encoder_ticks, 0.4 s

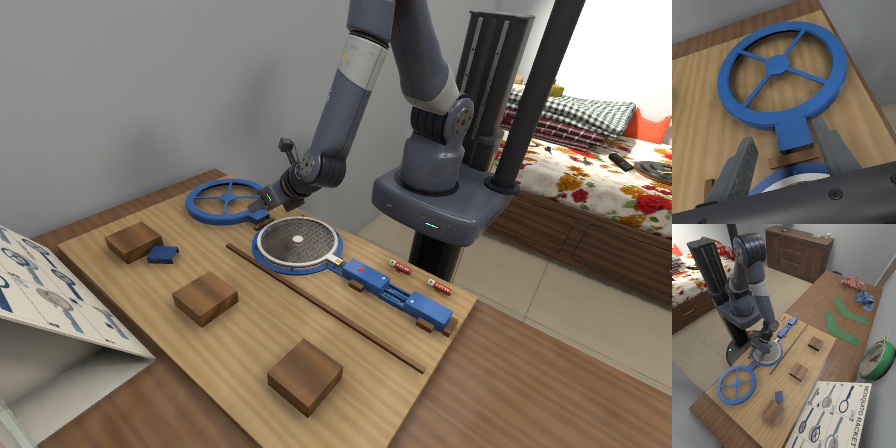R joints 11 46 112 -85 47 -29, 403 -233 83, 5 -76 -65, -100 -6 0, 56. Torso joints 502. Camera 854 336 528, -65 -51 -57, -65 76 6
2174,2571,3323,1084,2587,1717,56,502

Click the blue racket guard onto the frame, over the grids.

2325,2602,3257,967,2538,1676,56,502
